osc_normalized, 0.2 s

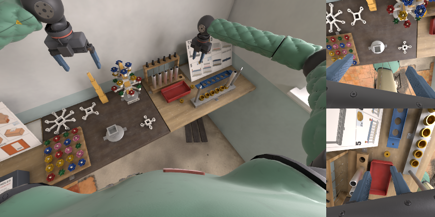R 839 -313 244, 0 0 -100, -72 -69 0, 40. L 588 252 464, 0 0 -100, 0 -100 0, 110. Base. Camera 134 -8 840, 52 -6 -85, -12 -99 0

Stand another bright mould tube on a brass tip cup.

[0.086, 0.283, -0.031, 0.000, 0.000, 0.000, 0.27, 0.001, 0.002, -0.001, 0.000, 0.000, 0.000, -1.00, 0.000, 0.000, 0.000]
